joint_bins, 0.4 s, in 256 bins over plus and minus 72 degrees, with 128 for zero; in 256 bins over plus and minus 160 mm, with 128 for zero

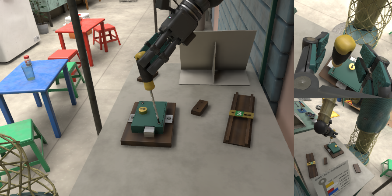R joints 130 -5 14 83 -7 -97 20, 678 -92 1017, -73 -20 -65, -7 97 -22, 62. Torso joints 612. Camera 638 -699 1276, 4 85 -52, 99 -10 -8

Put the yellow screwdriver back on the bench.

127 118 133 130 100 123 103 142 128
